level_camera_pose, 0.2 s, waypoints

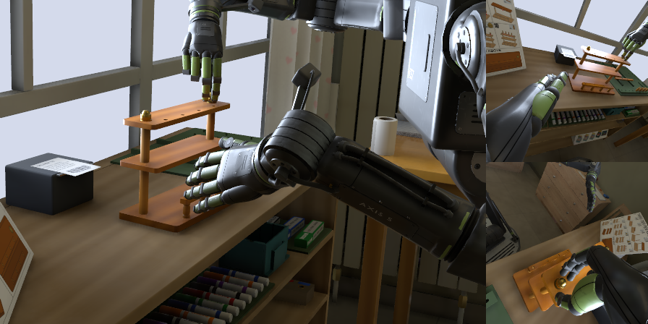R -49 268 1519, 0 100 0, 6 0 -100, 27, tips 14 26 125, 24 68 126, 6 67 125, -10 41 66, -21 39 60. L 50 311 1045, 35 57 74, 92 -7 -38, 29, tips 56 -104 74, 27 -143 96, 4 -153 102, -18 -147 95, -40 -123 85. Base. Camera 469, 2 26 97, 100 -6 0
R488567630500600500506500400027t500500500i500500500m500500500r500500500l500500500 L513578511535557574592493462029t500500500i500500500m500500500r500500500l500500500 B500500500

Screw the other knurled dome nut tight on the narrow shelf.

R488567630501600501554500416027i500501500r500499500 L512578511535557574592493462029t500500501i500500501r500500501l500500499
